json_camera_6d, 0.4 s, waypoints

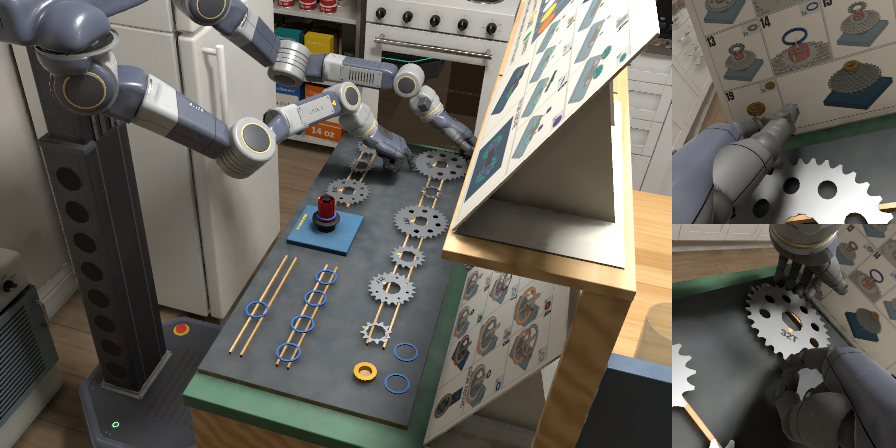R 123 -122 1618, 0 77 64, 100 -3 3, 0, tips 33 78 94, 29 109 122, 6 40 64, -10 37 59, -22 38 55. L 288 -138 1654, 2 94 34, -100 1 4, 0, tips 64 -96 80, 23 -80 105, 5 -85 111, -13 -79 106, -31 -69 91. Base. Camera 899, 3 -80 -61
{"right": {"position": [0.123, -0.122, 1.618], "rotation": [-0.043, -0.638, 0.769, 0.999, -0.030, 0.031], "gripper": 0.000, "thumb": [0.033, 0.078, 0.094], "index": [0.029, 0.109, 0.122], "middle": [0.006, 0.040, 0.064], "ring": [-0.010, 0.037, 0.059], "little": [-0.022, 0.038, 0.055]}, "left": {"position": [0.288, -0.138, 1.654], "rotation": [-0.030, 0.340, -0.940, -0.999, 0.010, 0.035], "gripper": 0.000, "thumb": [0.064, -0.096, 0.080], "index": [0.023, -0.080, 0.105], "middle": [0.005, -0.085, 0.111], "ring": [-0.013, -0.079, 0.106], "little": [-0.031, -0.069, 0.091]}, "base": [0.000, 0.000, 0.000]}

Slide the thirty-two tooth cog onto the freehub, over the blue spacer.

{"right": {"position": [0.127, -0.123, 1.619], "rotation": [-0.043, -0.638, 0.769, 0.999, -0.029, 0.032], "gripper": 0.000, "thumb": [0.033, 0.079, 0.094], "index": [0.029, 0.110, 0.122], "middle": [0.006, 0.040, 0.064], "ring": [-0.010, 0.037, 0.060], "little": [-0.022, 0.038, 0.055]}, "left": {"position": [0.284, -0.137, 1.652], "rotation": [-0.028, 0.340, -0.940, -0.999, 0.006, 0.032], "gripper": 0.000, "thumb": [0.064, -0.096, 0.079], "index": [0.023, -0.080, 0.105], "middle": [0.005, -0.084, 0.111], "ring": [-0.013, -0.078, 0.105], "little": [-0.031, -0.068, 0.091]}, "base": [0.000, 0.000, 0.000]}
